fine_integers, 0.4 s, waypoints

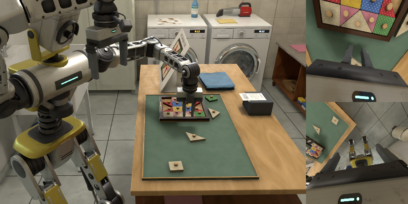R 340 -33 438, 0 0 -100, 0 -100 0, 110. L 367 419 73, 0 0 -100, 85 53 0, 25. Base. Camera 876 -600 743, -50 72 -48, 83 56 -1
33999,-3301,43818,-31396,17,-17,11000,36745,41861,7263,-15142,-27496,7,2539,0,0,0

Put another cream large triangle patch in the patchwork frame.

34001,-3299,43816,-31393,16,-11,11000,43606,34655,6412,-15524,-27279,39,2539,-26,0,1
